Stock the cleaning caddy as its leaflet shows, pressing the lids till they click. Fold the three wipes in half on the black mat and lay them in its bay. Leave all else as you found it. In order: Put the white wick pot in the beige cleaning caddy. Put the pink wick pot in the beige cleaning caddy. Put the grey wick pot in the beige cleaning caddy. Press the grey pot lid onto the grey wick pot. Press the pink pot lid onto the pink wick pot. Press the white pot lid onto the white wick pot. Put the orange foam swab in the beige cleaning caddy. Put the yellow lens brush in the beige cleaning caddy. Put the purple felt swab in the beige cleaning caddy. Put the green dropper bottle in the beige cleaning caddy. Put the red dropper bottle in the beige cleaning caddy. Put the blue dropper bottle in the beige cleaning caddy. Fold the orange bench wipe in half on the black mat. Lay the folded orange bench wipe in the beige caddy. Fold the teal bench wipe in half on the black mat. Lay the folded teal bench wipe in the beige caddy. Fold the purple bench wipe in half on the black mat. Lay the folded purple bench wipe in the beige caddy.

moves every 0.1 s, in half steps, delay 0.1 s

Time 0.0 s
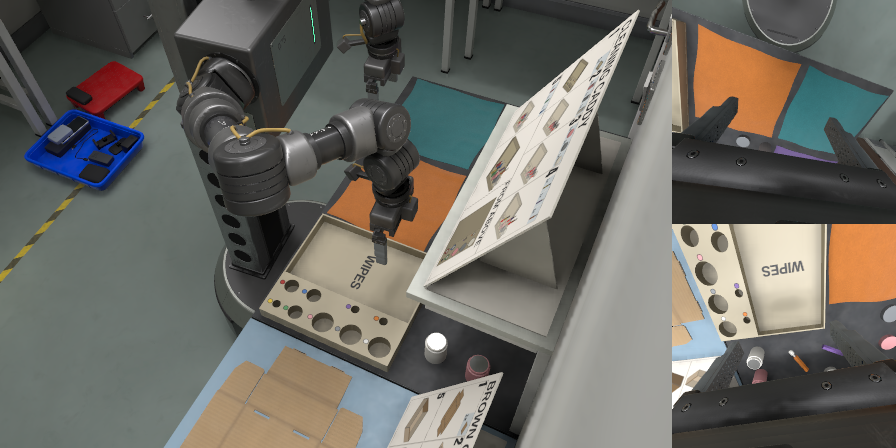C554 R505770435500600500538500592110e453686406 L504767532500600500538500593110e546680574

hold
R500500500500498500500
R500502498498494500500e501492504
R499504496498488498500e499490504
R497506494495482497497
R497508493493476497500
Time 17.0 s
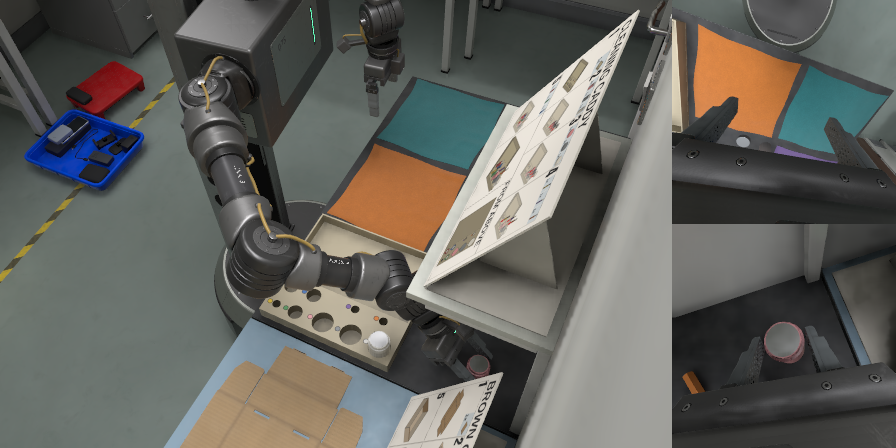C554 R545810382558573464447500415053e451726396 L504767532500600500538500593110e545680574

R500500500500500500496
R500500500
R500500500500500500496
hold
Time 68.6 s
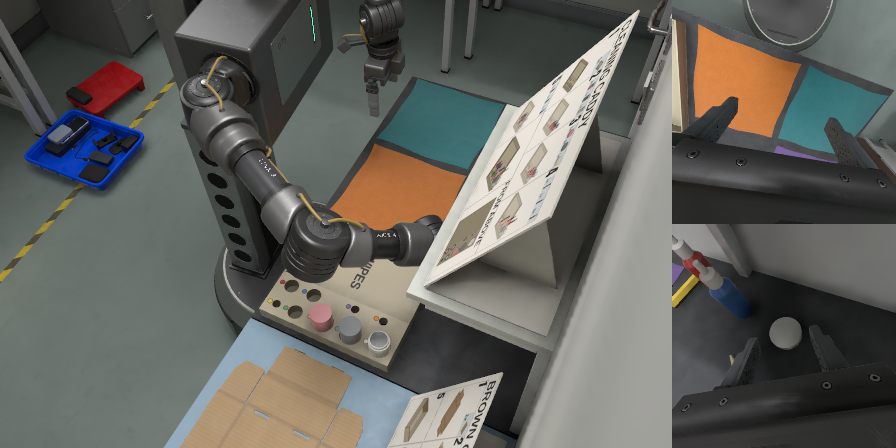C554 R573811433570571509514500401063e472733407 L504767532500600500538500593110e546680573

hold
R506504501
R513512502
R519518502
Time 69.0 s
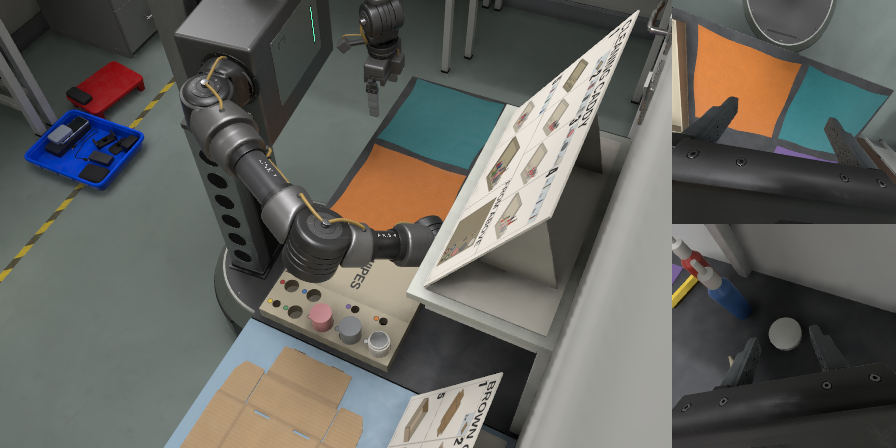C554 R574811433570571509513500401063e472734407 L504767532500600500538500593110e546680573

R519518502
R519518502
R515514501
R508508500
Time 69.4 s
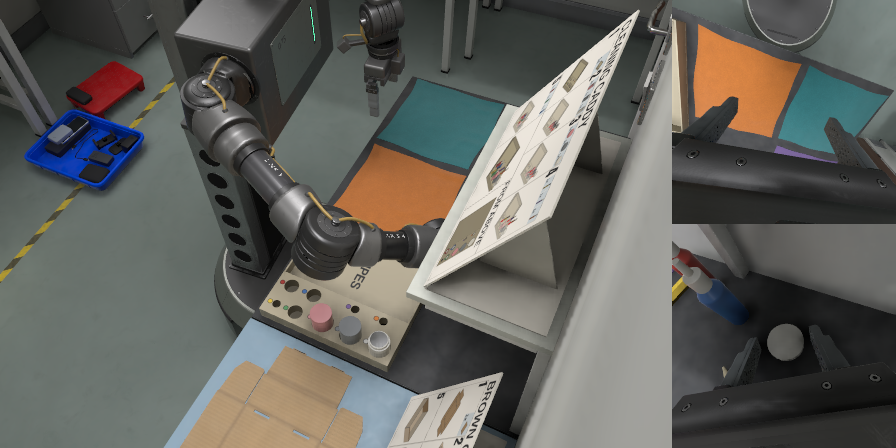C554 R578815434570571509514500401063e475737410 L504767532500600500538500593110e546680573

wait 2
R500500500
hold
R500500500500500500460
R500500500500500500460
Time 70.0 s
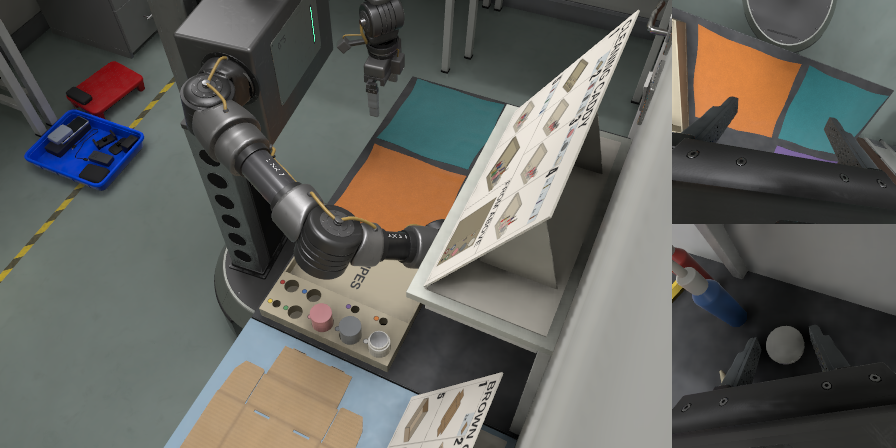C554 R579816434570571509513500401063e476737411 L504767532500600500538500593110e546680573

R500500500500500500460
R500500500500500500460
R500500500500500500490
R500500500500500500490
R500500500500500500490
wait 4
R494490499
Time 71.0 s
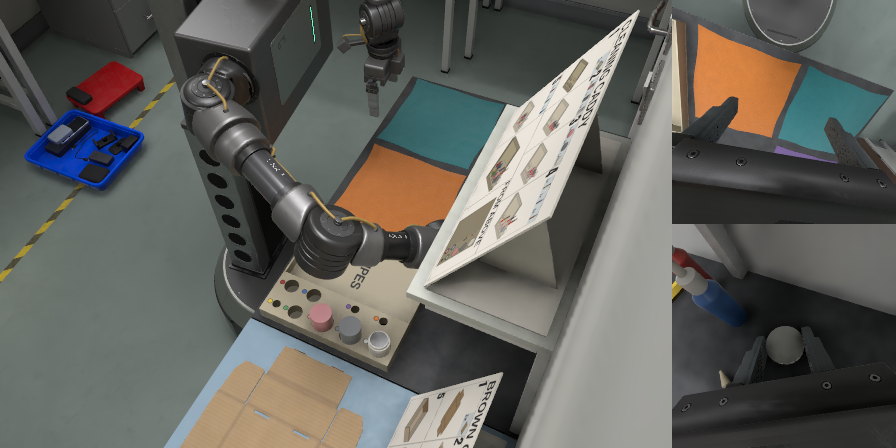C554 R579816433570571509513500401044e476737411 L504767532500600500538500593110e546680573

R485480499
R475466495
R464458491
R448454482502502500500e448464463
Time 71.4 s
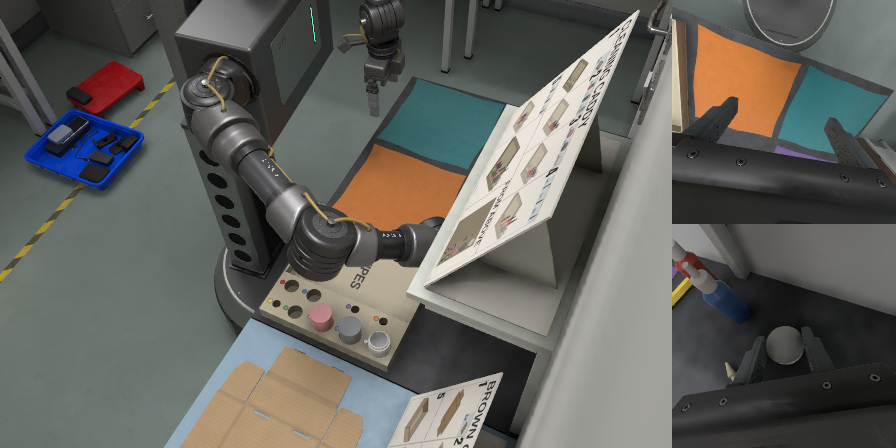C554 R575811433570571509513500401044e474735409 L504767532500600500538500593110e546680573

R432458474500504500500e437462459
R423462470500504500500
R421464471500504500500
R421464471500504500500
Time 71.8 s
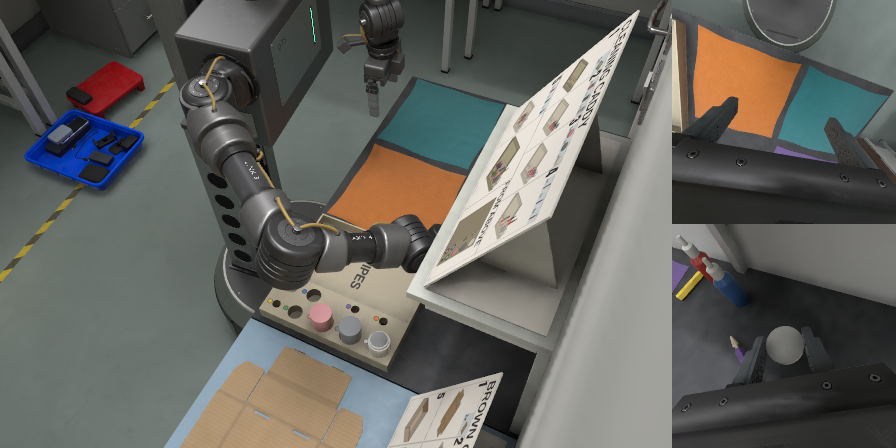C554 R561803427570571507511500401044e461728401 L504767532500600500538500592110e546680574

R419466469500506500500
R418470467500506500500
R418472465500506500500
R419476463500508502500
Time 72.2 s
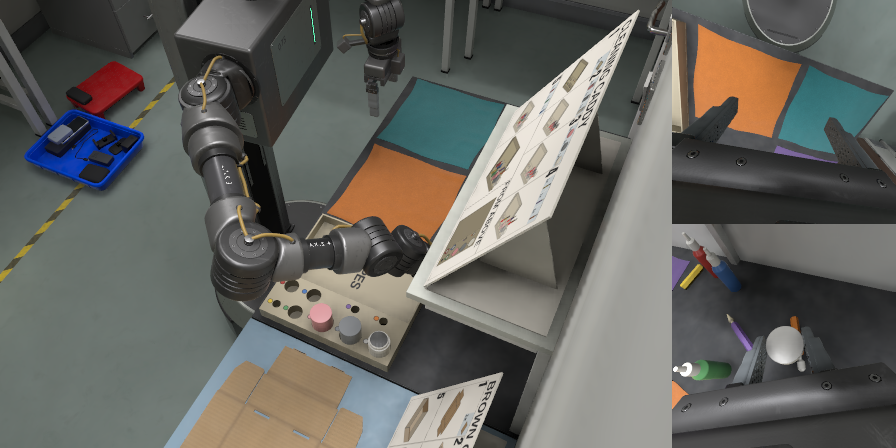C554 R544796421571571504507500400044e444724394 L504767532500600500538500593110e546680574

R419482461500508502500
R419486459500510500500
R417490459500510500500e407498496
R416492457500510500500e406498500
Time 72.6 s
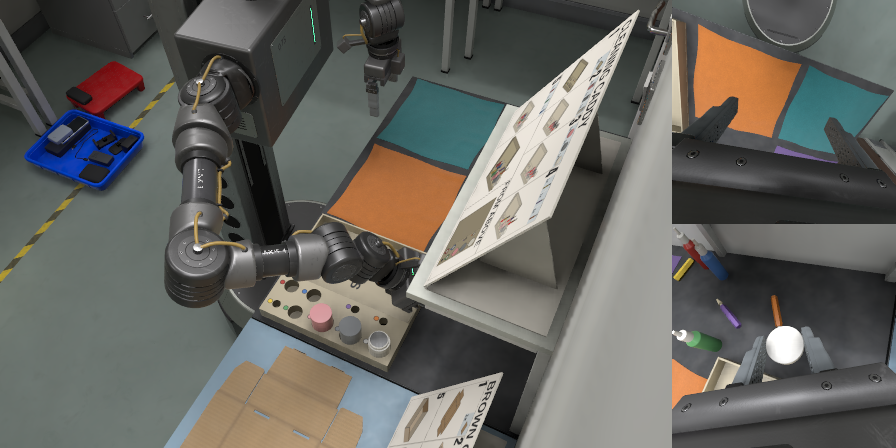C554 R528792412571571500500500400044e425723391 L504767532500600500538500593110e546680574

R418494457500510500500
R418494457500512500500
R420496456500512500500
R425500460500510500500
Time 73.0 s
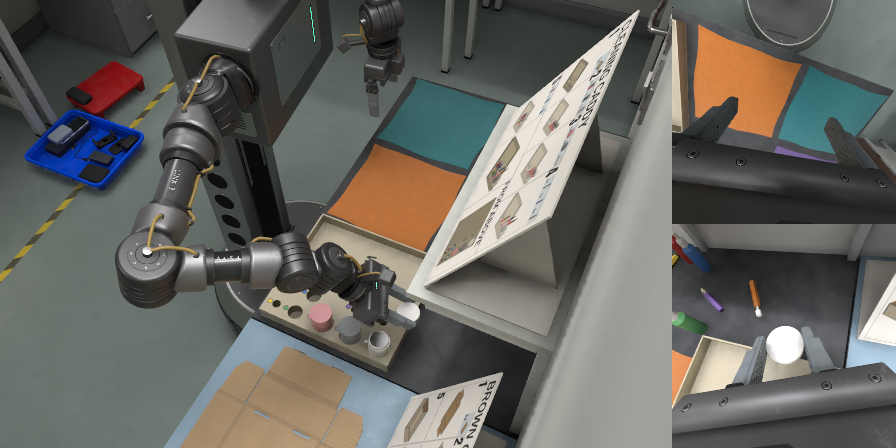C554 R511791403571571494492500400044e406724392 L504767532500600500538500593110e546680574

R437508467500508500500
R457520478
R475530487
R488530492
